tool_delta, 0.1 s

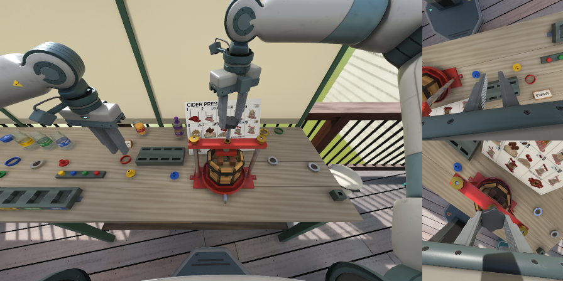R 63 293 366, 0 100 0, 87 0 49, 51. L -304 358 301, 0 100 0, -100 0 9, 26. Base. Head -1 46. Camera 664, 0 72 69, 100 0 0

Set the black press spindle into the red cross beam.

R499499505500500500490 L500500500500500500500 B500500500
